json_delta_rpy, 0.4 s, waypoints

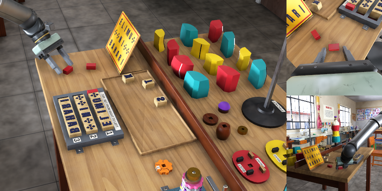R 457 450 799, 46 -54 -70, -76 -65 0, 56. Base. Camera 277 -789 1643, 30 73 -62, 94 -34 5

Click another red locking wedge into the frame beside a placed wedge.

{"arm": {"position": {"x": 0.5, "y": -0.6, "z": -1.9}, "rotation": {"roll": 0.1, "pitch": 0.0, "yaw": -0.1}, "grip": 0.14}, "base": {"forward": 0.1, "left": 0.0, "turn_left": 0.0}}
